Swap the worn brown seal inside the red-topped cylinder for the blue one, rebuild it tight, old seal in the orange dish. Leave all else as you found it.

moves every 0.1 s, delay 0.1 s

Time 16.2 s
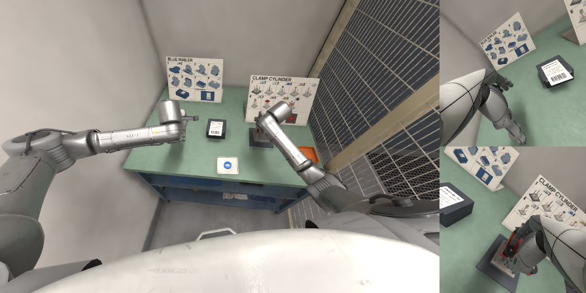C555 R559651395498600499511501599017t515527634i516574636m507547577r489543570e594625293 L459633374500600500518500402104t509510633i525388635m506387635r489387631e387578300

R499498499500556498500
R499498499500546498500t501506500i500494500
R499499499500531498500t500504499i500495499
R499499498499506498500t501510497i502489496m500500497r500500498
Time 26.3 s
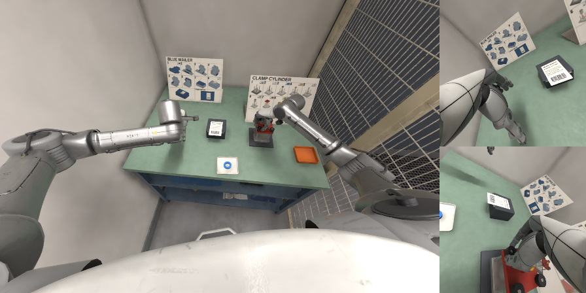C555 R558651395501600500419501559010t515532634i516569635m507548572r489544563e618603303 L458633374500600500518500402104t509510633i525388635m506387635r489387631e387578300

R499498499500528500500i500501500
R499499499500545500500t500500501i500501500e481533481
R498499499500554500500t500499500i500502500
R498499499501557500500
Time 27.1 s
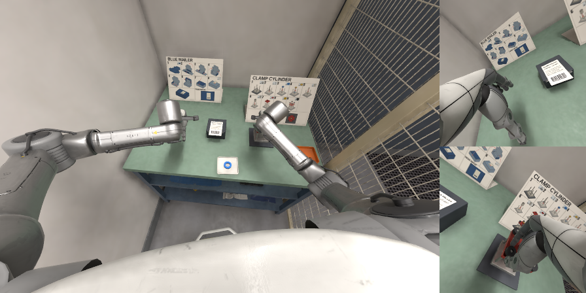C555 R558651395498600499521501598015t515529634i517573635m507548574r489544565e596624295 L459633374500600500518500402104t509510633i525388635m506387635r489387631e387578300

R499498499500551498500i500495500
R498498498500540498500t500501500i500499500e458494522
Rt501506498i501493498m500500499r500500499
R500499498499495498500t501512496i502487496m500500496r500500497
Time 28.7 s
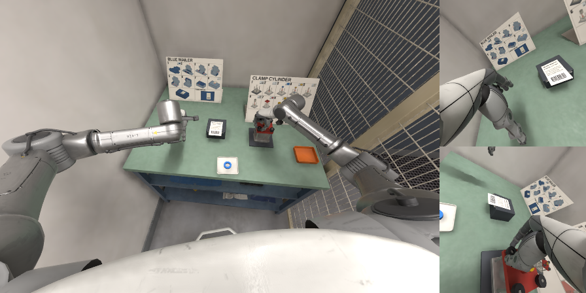C555 R558651395501600500419501559010t516532634i516569635m507547570r489544562e619601303 L458633374500600500518500402104t509510633i525388635m506387635r489387631e387578300

R500499500500528501500t500501499
R499499499500545500500t500500499i500502500e482533481
R498499498500554500500t500499500i500502500
R498498499501557500500
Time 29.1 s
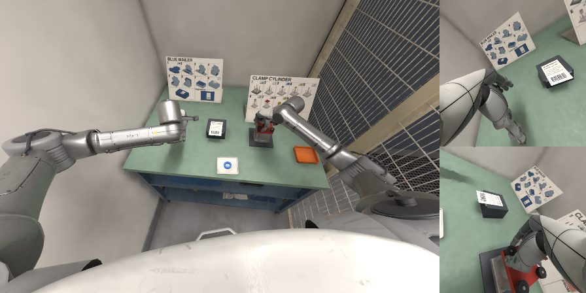C555 R558651395500600499442501581012t515531633i516572635m507547572r489544564e616607299 L458633374500600500518500402104t509510633i525388635m506387635r489387631e387578300

R498498500501557499500
R498499500501557498500t500499500m500500501r500500501
R499500499500558498500t500501501i500499501m499500508r500500507
R499499499500558498500t501503501i500497501
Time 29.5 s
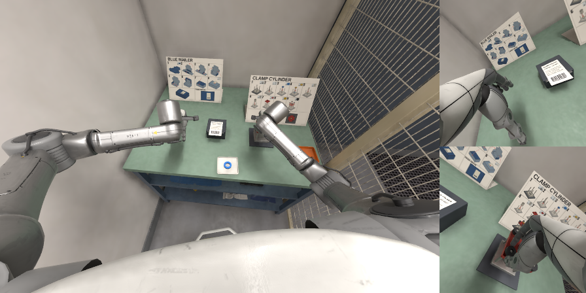C555 R558651395498600499521501598014t515530633i516573635m507547572r489544564e597623296 L459633374500600500518500402104t509510633i525388635m506387635r489387631e387578300

R498498499500551498500i500496500r500500505
R498498499500540498500t501503500i500494500
R499499499499519498500t500506498i500493498r500500499
R500499498499494498500t501511496i502487496m500500497r500500497e507497502
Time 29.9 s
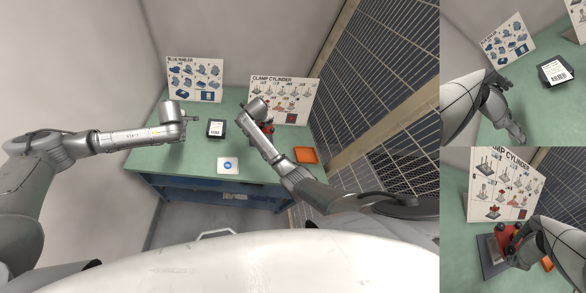C555 R558651395498600500581501559010t516533635i516572636m507547580r489544571e574626302 L459633374500600500518500402104t509510633i525388635m506387635r489387631e388578300

R500499498500471499500t501516495i503482494r500500497
R501499498500455500500t501515496m500500497r500500497
R500498498500446500500t501515496m500500497r500500497e556493484
R500498498500443500500t501515496m500500497r500500497
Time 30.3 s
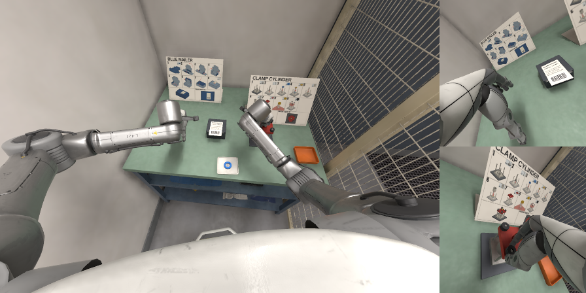C555 R558651395500600500558500582008t516534634i517570635m507547577r489544568e584626298 L459633373500600500518500402104t509510633i525388635m506387635r489387631e387578300

R500499499500442501500t501515495m500500497r500500497
R499499499500442502500t501515495m500500497r500501497
R499499499500442502500t501515495m500500497r500501497
R499499499500442502500t501516495m500500497
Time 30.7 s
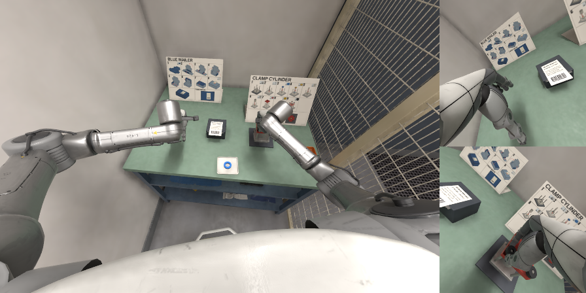C555 R558651395502600499478501598008t516534634i517570635m507547573r489544564e607617296 L459633374500600500518500402104t509510633i525388635m506387635r489387631e387578300

R499498499500449502500t500508498i501492498m500500499
R499498499500461502500t500501500i500501500m500500502r500499502
R499498499499474502500t500500499
Rt500500499i500501500r500500501
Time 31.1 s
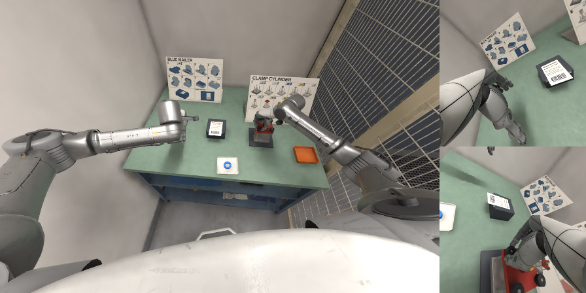C555 R558651395501600500419501559010t516532634i517570635m507547571r489544562e620600304 L458633374500600500518500402104t509510633i525388635m506387635r489387631e387578300

R499498500500497501500i500501500
Rt500500501i500501500
Rt500498500i500502500
R499498499t500498500
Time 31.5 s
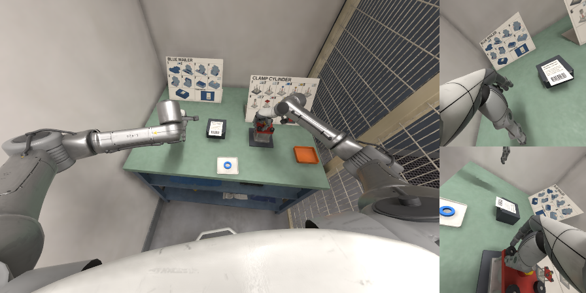C555 R558651395500600500413500550013t515530634i517572635m507547573r489544563e620598306 L459633374500600500518500402104t509510633i525388635m506387635r489387631e387578300

R499499499500502500500
R499499499500511500500r500500501
R499498498500524500500t500499500m500500502r500499504
R499498498500539500500m500501504r500499505e489528481
R499499498501550500500t500499500r500500505
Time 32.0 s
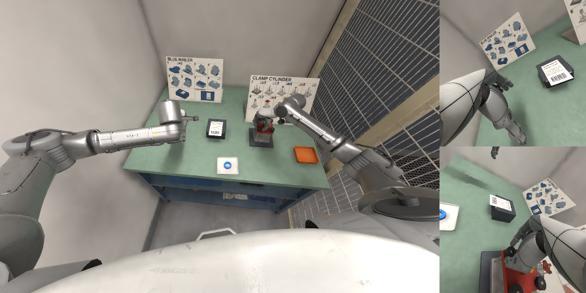C555 R558650395500600499423500564015t515529634i517573635m507547573r489544565e620601303 L459633374500600500518500402104t509510633i525388635m506387635r489387631e387578300

R498499499501556499500m500500502r500500503
R498499499501557499500m500500502r500500502
R498499500501557499500m500500502
R499500499500557498500i499499500m500500503r500500501
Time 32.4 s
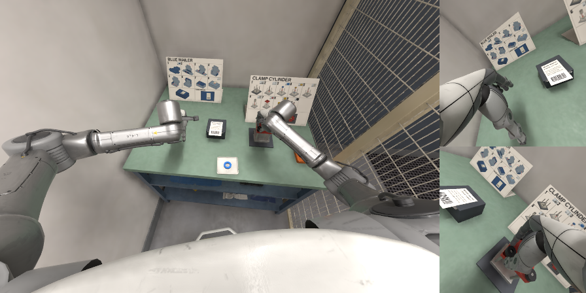C555 R558650395499600499490501600016t515528634i517574635m507547577r489543570e607617296 L458633374500600500518500402104t509510633i525388635m506387635r489387631e387578300

R499499499500558498500t501503500i500496500
R498499499500556498500
R498499499500545497500t500503501i500495500e450499523
R498499498499531497500t500503501i499500500
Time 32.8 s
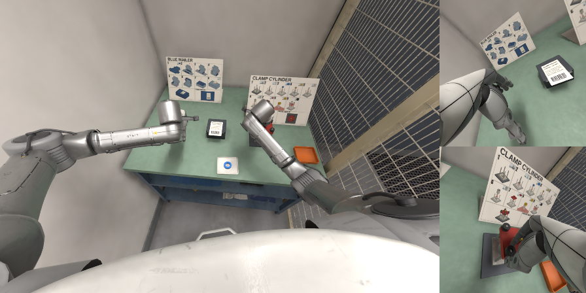C555 R558651395498600500567501575013t515530634i517571636m507547580r489543571e582625300 L459634374500600500518500402104t509510633i525388635m506387635r489387631e388578300

R500499498499506498500t501503500
R500499498499483499500t500502499i501494499
R501499498500463499500t500506498i502488497m500500498r500500498
R501499498500450500500t501513496i503483495m500500496r500500497e554495483
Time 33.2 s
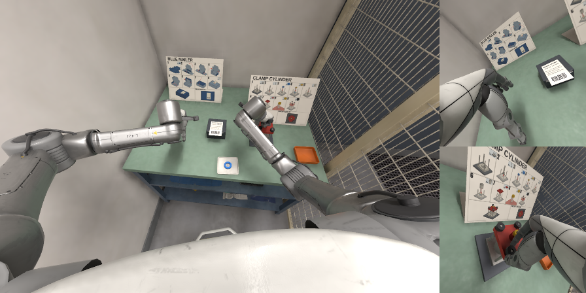C555 R558650395500600500576500565011t516533634i516572636m507548580r489543571e578625302 L459634373500600500518500402104t509510633i525388635m506387635r489387631e388578299

R500500498500443501500t501516495i502482494r500500497
R500499498500442501500t501516495i502483495m500500497r500500497
R500499498500443501500t501515495m500500497r500500497
R500499498500442501500t501515495m500500497r500500497
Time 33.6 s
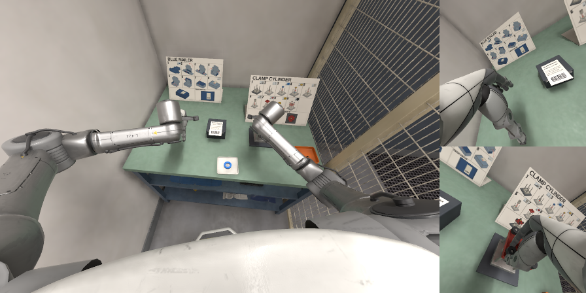C555 R558651395501600500509500600009t516534634i516569635m507548576r489543567e600621296 L459633374500600500518500402104t509510633i525388635m506387635r489387631e387578300

R500499498499442502500t501516495m500500497r500501497
R501499499499444502500t501512497i502488497r500500498
R501499499500455502500t500504499i500496499m500500501r500500501
R500499499500469502500t500501500i500501500
